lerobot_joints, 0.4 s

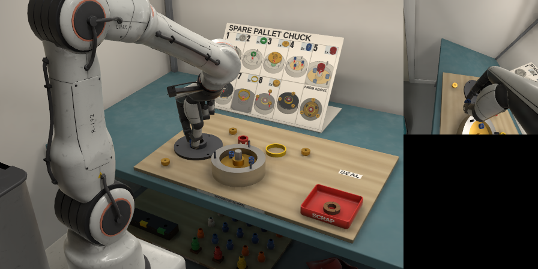R joints 8 -3 126 31 58 -108, 494 72 121, -2 2 -100, 56 83 0, 2, tips 21 49 176, 23 82 178, 9 63 91, -15 60 81, -31 59 73. Torso joints 481. Base. Camera -450 -595 776, 72 49 -49, 53 -85 -6
{"j1.pos": 8.2, "j2.pos": -2.7, "j3.pos": 126.4, "j4.pos": 30.9, "j5.pos": 57.9, "j6.pos": -107.9, "grip.pos": 1, "thumb_x.pos": 21.5, "thumb_y.pos": 49.5, "thumb_z.pos": 176.3, "index_x.pos": 23.0, "index_y.pos": 82.3, "index_z.pos": 177.8, "middle_x.pos": 9.2, "middle_y.pos": 62.6, "middle_z.pos": 90.7, "ring_x.pos": -14.5, "ring_y.pos": 59.6, "ring_z.pos": 81.0, "little_x.pos": -31.0, "little_y.pos": 59.1, "little_z.pos": 73.1, "t1.pos": 481.3, "forward.pos": 0.0, "left.pos": 0.0, "turn_left.pos": 0.0}

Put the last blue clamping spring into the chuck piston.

{"j1.pos": 14.9, "j2.pos": 9.0, "j3.pos": 113.2, "j4.pos": 18.8, "j5.pos": 78.9, "j6.pos": -128.5, "grip.pos": 0, "thumb_x.pos": 22.4, "thumb_y.pos": 55.1, "thumb_z.pos": 174.9, "index_x.pos": 23.6, "index_y.pos": 77.3, "index_z.pos": 176.4, "middle_x.pos": 9.1, "middle_y.pos": 62.6, "middle_z.pos": 90.5, "ring_x.pos": -14.8, "ring_y.pos": 59.9, "ring_z.pos": 80.9, "little_x.pos": -30.2, "little_y.pos": 58.6, "little_z.pos": 73.4, "t1.pos": 481.3, "forward.pos": 0.0, "left.pos": 0.0, "turn_left.pos": 0.0}
